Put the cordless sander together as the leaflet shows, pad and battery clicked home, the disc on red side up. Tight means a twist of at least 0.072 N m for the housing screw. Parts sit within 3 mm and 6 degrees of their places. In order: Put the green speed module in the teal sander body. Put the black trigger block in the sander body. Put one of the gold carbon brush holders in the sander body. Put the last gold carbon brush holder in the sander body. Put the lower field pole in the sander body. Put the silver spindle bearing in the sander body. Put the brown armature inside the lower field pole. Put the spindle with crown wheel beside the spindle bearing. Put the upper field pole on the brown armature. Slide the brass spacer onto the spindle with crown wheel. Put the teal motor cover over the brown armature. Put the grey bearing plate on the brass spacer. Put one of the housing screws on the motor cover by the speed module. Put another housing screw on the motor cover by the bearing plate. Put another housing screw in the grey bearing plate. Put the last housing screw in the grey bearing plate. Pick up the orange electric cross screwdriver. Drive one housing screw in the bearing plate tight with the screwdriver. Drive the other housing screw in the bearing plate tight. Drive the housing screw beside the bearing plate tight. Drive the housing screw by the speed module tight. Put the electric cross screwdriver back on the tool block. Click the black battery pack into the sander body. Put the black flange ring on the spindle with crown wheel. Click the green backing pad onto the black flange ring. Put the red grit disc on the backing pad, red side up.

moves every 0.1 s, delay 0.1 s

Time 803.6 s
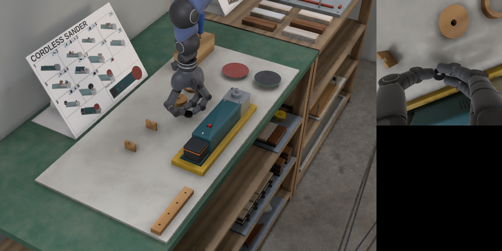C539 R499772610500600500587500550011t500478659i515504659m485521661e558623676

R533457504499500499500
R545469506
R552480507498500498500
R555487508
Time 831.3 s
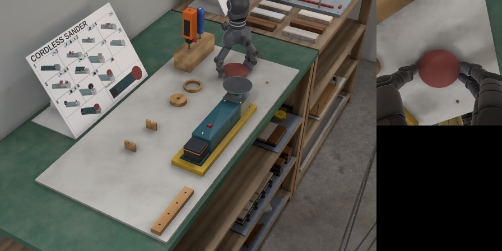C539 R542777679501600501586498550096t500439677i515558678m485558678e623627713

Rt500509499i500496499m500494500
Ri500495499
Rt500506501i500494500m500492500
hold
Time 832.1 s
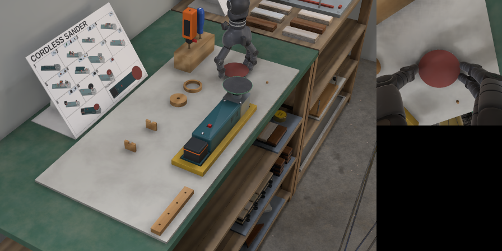C539 R542776680501600501586498550094t500440677i515557678m485557678e623627713

R501489498
R500491498
hold
hold
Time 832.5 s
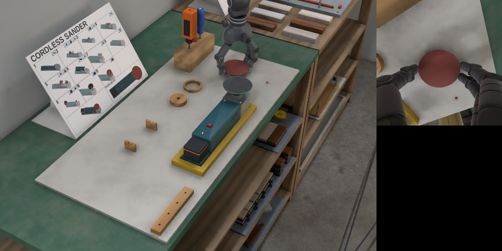C539 R542773679501600501586499550094t500440677i515556678m485557678e624626714

R501498499
R501496499
R501485498
R501471497
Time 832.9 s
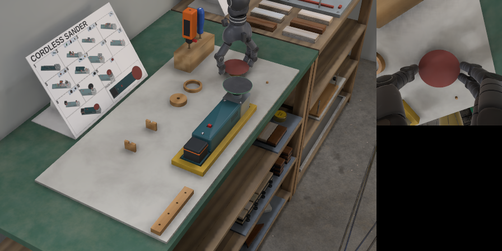C539 R542771679501600501586498550094t500440677i515556678m485557678e625625714

R500455493e509483503
R501446487
R500445475
R500453464499500499500
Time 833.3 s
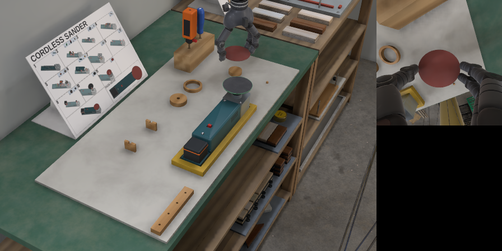C539 R542754676500600501587499550094t500440677i515556678m485557678e629619715

R498469452
R498484443e471495494
R498494438499499499500
R498497438
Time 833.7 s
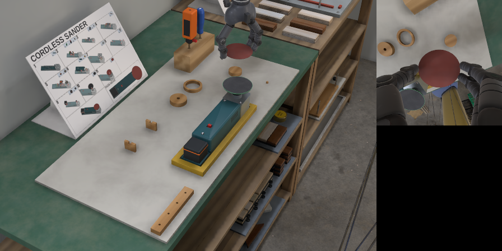C539 R542743656501600501586499550094t500440677i515556678m485557678e623616714

R500499437
R500499438498500499500e459504485
R501501438e457502483
R500505443
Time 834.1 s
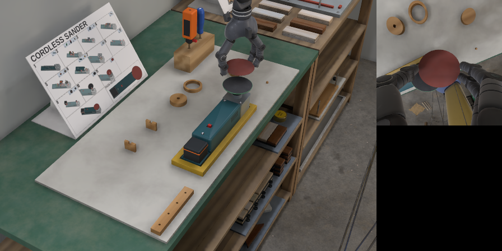C539 R541743628502600499586499551094t500440677i515556678m485557678e601617706

R500510457
R500512476
R501509491
hold
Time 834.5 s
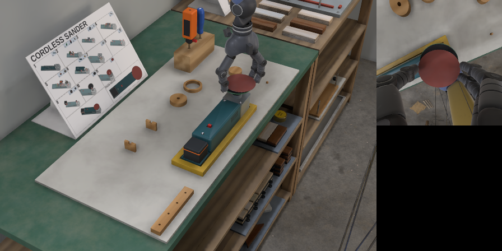C539 R541748616502600499586499551094t500440677i515556678m485557678e591620701

hold
hold
R498500502500500501500
R496501506
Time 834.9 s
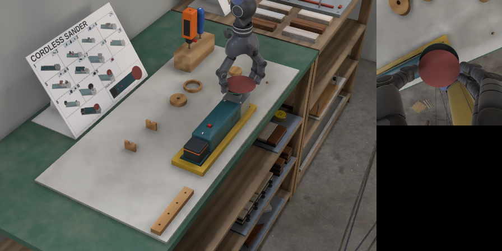C539 R541748616502600498586499551094t500440677i515556678m485557678e591621701

R497502507
R498501505
hold
hold
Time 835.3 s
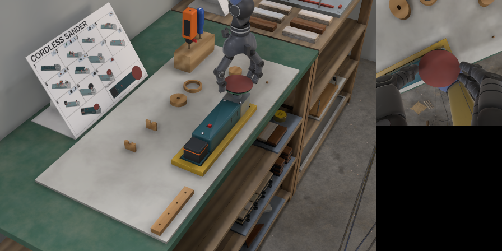C539 R539749619501600498586500551094t500440677i515556678m485557678e593621702

hold
R501499498
R501500499
R501501499
R501501499
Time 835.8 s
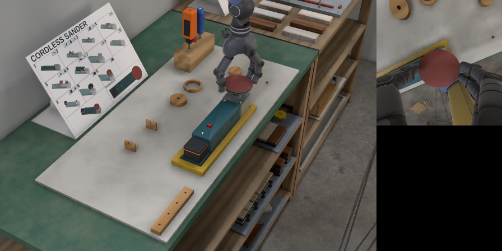C539 R539750619501600498586500551094t500440677i515556678m485557678e593621702

hold
R501500498
R501500498
hold
